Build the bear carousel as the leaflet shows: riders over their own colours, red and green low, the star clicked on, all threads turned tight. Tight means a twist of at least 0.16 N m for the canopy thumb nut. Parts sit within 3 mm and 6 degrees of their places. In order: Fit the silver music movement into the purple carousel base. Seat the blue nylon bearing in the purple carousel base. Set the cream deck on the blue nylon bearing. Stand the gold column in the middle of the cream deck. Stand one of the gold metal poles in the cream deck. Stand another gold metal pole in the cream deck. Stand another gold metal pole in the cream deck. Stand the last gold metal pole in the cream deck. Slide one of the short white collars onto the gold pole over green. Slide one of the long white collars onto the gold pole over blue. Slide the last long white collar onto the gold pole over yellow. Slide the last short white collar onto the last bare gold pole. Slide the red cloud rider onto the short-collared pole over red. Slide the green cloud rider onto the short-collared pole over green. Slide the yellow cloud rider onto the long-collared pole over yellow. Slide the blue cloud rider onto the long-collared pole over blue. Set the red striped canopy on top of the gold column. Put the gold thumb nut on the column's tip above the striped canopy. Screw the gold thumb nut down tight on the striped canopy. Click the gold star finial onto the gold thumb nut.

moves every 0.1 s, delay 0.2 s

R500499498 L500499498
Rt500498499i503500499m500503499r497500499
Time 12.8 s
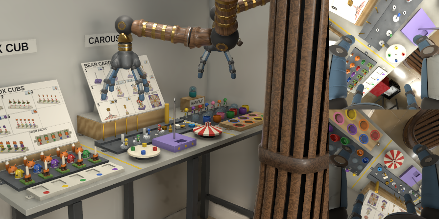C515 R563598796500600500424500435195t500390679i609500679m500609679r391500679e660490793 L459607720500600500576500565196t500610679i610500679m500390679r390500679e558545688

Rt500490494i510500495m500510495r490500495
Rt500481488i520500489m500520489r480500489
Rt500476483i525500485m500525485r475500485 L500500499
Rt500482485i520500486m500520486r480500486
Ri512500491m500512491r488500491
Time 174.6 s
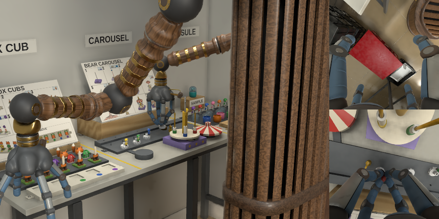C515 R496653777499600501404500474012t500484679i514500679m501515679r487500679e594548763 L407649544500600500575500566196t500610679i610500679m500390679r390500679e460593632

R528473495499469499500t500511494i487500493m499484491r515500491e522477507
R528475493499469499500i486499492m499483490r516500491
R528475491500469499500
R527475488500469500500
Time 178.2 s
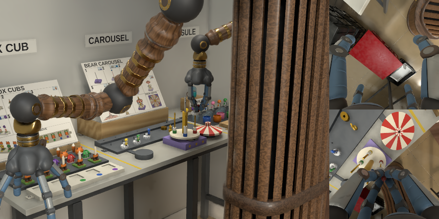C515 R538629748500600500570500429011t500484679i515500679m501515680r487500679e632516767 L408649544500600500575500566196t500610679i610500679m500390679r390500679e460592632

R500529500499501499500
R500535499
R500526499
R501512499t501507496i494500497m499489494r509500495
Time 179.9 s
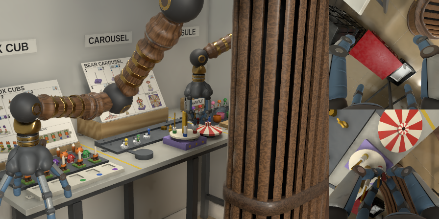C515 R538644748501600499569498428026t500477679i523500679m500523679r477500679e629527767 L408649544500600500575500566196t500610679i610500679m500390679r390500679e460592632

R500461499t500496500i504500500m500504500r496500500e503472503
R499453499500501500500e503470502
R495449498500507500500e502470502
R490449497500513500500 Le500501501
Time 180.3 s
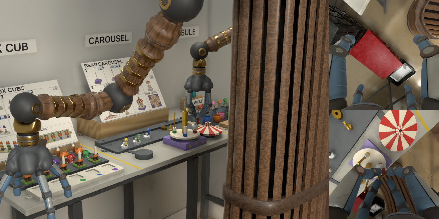C515 R538634748501600499569499428030t500475679i524500679m500524679r476500679e630519767 L408649544500600500575500566196t500610679i610500679m500390679r390500679e460592632

R482457496499514500500
R475466495499513500500
R466482494500513500500
R458494493500514500500
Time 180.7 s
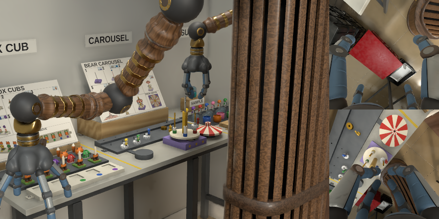C515 R534613748500600500557499418033t500473679i526500679m500526679r473500679e630507768 L408649544500600500575500566196t500610679i610500679m500390679r390500679e460592632

R453507492500514500500
R451516492500515500500e448519504
R453523492500516500500e448522501 Le500500501
R455526492501516501500e451526497
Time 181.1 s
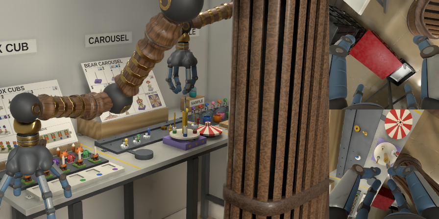C515 R516610745500600499539499408033t500473679i527500679m500526679r473500679e613510770 L408649544500600500575500566196t500610679i610500679m500390679r390500679e460592632

R457528492501516501500e453527494
R458531492501516501500e457529492
R459532493501515501500e457528489
R460534494502515501500e460528487
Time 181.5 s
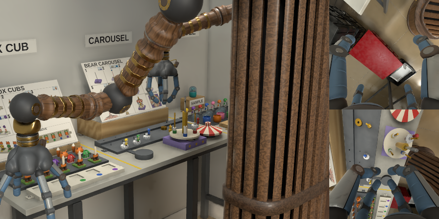C515 R496621742501600499515499401033t500473679i527500679m500526679r473500679e591520770 L407649544500600500575500566196t500610679i610500679m500390679r390500679e460592632

R462533494502515502500e462527485
R467531494501514502500e465526484
R476526496501509501500e473520486
R485520498
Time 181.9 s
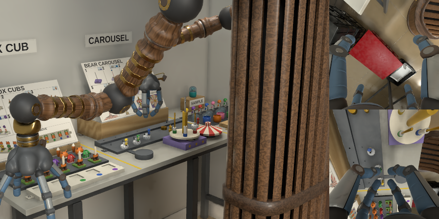C515 R479634740501600500494500400033t500473679i527500679m500526679r473500679e573532764 L407649544500600500575500566196t500610679i610500679m500390679r390500679e460592632

R494510499501501502500
R500502500
hold
hold
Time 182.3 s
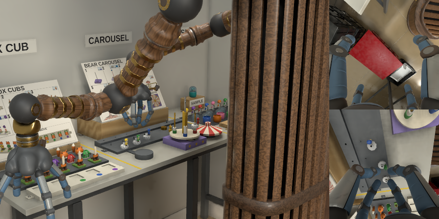C515 R469645738501600500482500402033t500473679i527500679m500526679r473500679e565538760 L407649544500600500575500566196t500610679i610500679m500390679r390500679e460592632

R503519497
R505538495500501500500
R504537496e496522491
R503524499500501501500e496513494
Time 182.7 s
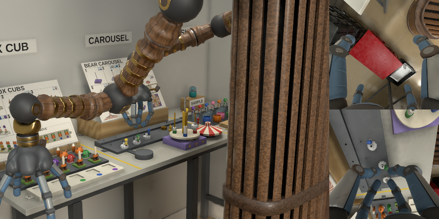C515 R470648738500600501482501402033t500473679i526500679m500526679r473500679e565540759 L408649544500600500575500566196t500610679i610500679m500390679r390500679e460592632

R501513500
R502507499
R502503499
hold
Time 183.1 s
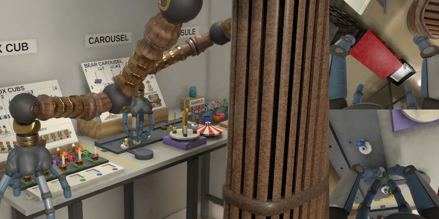C515 R470660737500600500481500402033t500473679i527500679m500526679r473500679e564547756 L407649544500600500575500566196t500610679i610500679m500390679r390500679e460592632

hold
Rt500505500i495500500m500494500r505500500
hold
Rt500505500i494500500
Rt500505500i494500500m500494500r506500500
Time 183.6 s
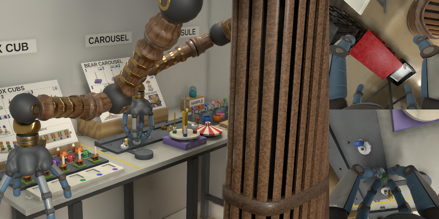C515 R470661737500600500481500402032t500474679i526500679m500526679r473500679e564548756 L407649544500600500575500566196t500610679i610500679m500390679r390500679e460592632

Rt500505500i494500500m500494500
Rt500505500i494500500m500494500r505500500
Rt500505500i494500499m500493499r506500499
Rt500501500i494500499m500498499r506500499
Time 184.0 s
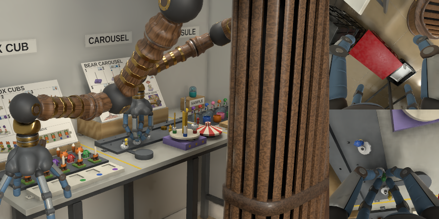C515 R470661737500600500481500402020t500480679i520500679m500520680r479500679e564548756 L407649544500600500575500566196t500610679i610500679m500390679r390500679e460592632

Ri494500500r506500500
Rt500502499i498500499m500496498r501500500
Rt500507497i494500496m500490496r506500497
Rt500510495i488500492m500485492r511500492
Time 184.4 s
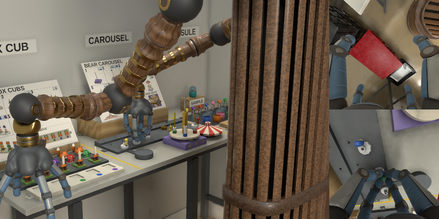C515 R470661737500600500481500402015t500483680i514500680m500517680r485500679e564547756 L407649544500600500575500566196t500610679i610500679m500390679r390500679e460592632

Rt500512493i484500490m500482490r515500490
Rt500511494
Rr513500492
Ri486499492
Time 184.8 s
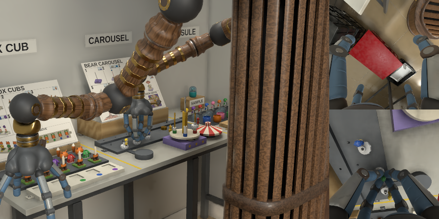C515 R470661737500600500481500402011t500484679i513500679m501515679r486500678e564548756 L407649544500600500575500566196t500610679i610500679m500390679r390500679e460592632

hold
hold
R503489501
R505479501500503500500
R509476503500514500500
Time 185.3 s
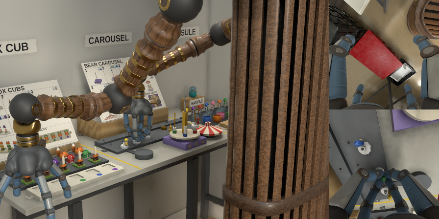C515 R470661737500600500481500402011t500484679i513500679m501515679r486500678e564548756 L407649544500600500575500566196t500610679i610500679m500390679r390500679e460592632

R513478505500525500500e513493507
R515480507499529500500e515494507
R516481507499530500500
R517482506500530499500
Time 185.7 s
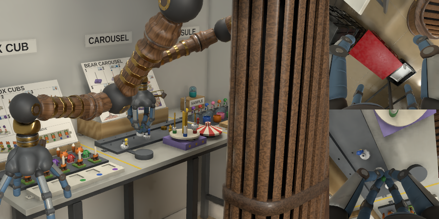C515 R474651739499600501456500410011t500484679i513500679m501515679r486500678e569544759 L407649544500600500575500566196t500610679i610500679m500390679r390500679e460592632

R517482506500529499500
R517483507499529500500e518499505
R518483508499530500500e519498505
R519483508500530500500e519499504
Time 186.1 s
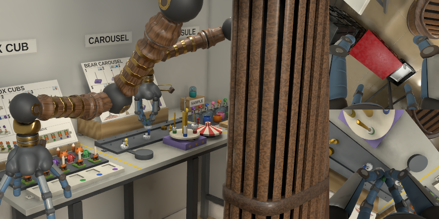C515 R481643742500600500421500439011t500484679i513500679m501515679r486500678e578543762 L407649544500600500575500566196t500610679i610500679m500390679r390500679e460592632

R518483507500530500500e518501503
R518484507500530499500e517502502
R518484507499529499500e518502502
R518484507499529500500e519500502
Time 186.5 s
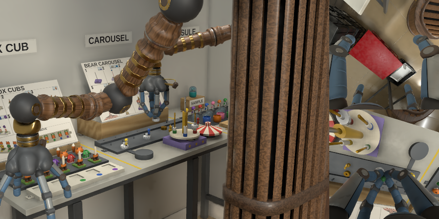C515 R489636745499600500402499482011t500484679i513500679m501515679r486500678e588542765 L408649544500600500575500566196t500610679i610500679m500390679r390500679e460592632

R519484507500530500500
R519484507500530500500
R519485507500529500500
R519485508500529500500e518503499
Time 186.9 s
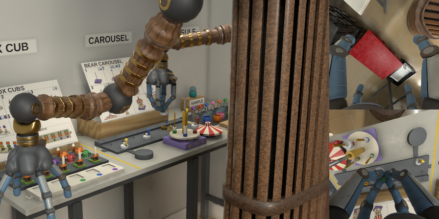C515 R497629748499600500404499527011t500484679i513500679m501515679r486500678e598542765 L407649544500600500575500566196t500610679i610500679m500390679r390500679e460592632

R519486508500528500500e517501499
R518490507500521499500e515501499
R515495506499513499500e512501499
R509497503499506500500
